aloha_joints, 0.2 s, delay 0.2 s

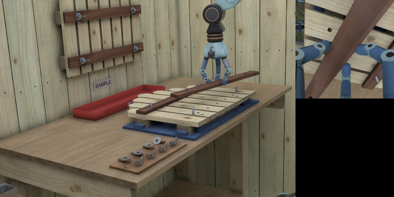R joints -6 -1 122 -2 49 28, 340 38 118, -2 0 -100, 94 -35 -1, 44, tips 0 -35 147, 22 17 145, -23 16 145. Torso joints 167. Base. Camera -215 1596 467, 47 -85 -24, -88 -47 -6
[-0.113, -0.014, 2.133, -0.032, 0.849, 0.492, 0.31, 0.000, -0.035, 0.147, 0.022, 0.017, 0.145, -0.023, 0.016, 0.145, 0.167, 0.000, 0.000, 0.000]

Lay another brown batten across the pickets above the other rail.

[-0.334, 0.008, 2.143, -0.071, 0.829, 0.524, 0.21, 0.000, -0.024, 0.144, 0.018, 0.010, 0.143, -0.019, 0.010, 0.143, 0.167, 0.000, 0.000, 0.000]
